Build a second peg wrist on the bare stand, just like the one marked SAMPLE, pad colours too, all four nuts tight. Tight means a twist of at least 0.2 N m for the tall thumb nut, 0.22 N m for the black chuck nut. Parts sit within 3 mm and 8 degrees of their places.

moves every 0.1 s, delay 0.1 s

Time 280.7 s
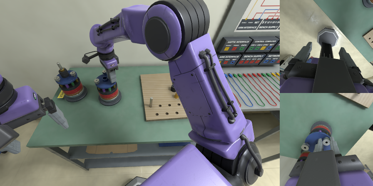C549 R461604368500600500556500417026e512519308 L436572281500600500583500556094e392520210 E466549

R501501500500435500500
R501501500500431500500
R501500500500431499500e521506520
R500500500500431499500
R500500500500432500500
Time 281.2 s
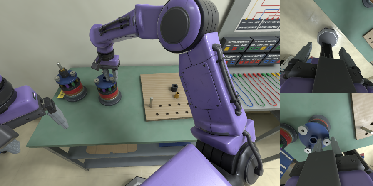C549 R461604368500600500600500496032e520521315 L436571281500600500583500556094e392520209 E466549

R500500500500432500500
R500500500500432500500
R500500500500431500500e517515518
R500500500500431500500
R500500500500432499500
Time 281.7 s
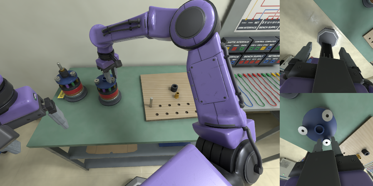C549 R461604368500600500562500579032e528526323 L436572281500600500583500556094e392520210 E466549

R500500500500432499500e513517516
R500500500500432500500
R501500500500431500500
R501500500500432500500
R500500500500432500500e509519512
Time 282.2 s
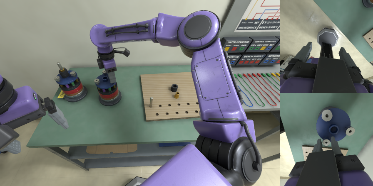C549 R461604368500600500453500588032e534533330 L436572281500600500583500556094e392520210 E466549

R500500500500432500500
R500500500500431500500
R500500500500431499500e506519510
R500500499500431499500
R500501500500432500500
